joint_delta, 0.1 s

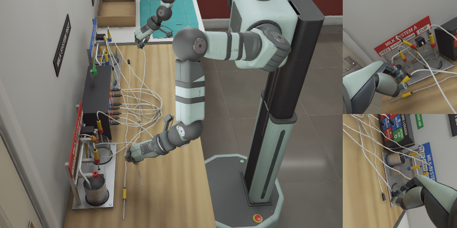R joints 128 31 -12 118 -16 31 -68, 473 -348 126, 14 -31 -94, 92 39 1, 0, tips 13 30 105, 14 49 106, 6 37 55, -8 32 50. L joints 116 19 -36 110 -58 32 -19, 492 355 145, 23 -31 -92, -96 -23 -16, 8, tips 13 -31 103, 19 -51 105, 5 -51 104, -9 -36 47. Torso joints 834. Base. Camera 437 1112 1039, -6 -73 -68, -100 7 1

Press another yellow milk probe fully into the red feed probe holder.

R523482506540465483424501t502511497i501490496m500500500r500500500 L524559490512432493486492t501486495i499508498m500507497r500500500 B500500500
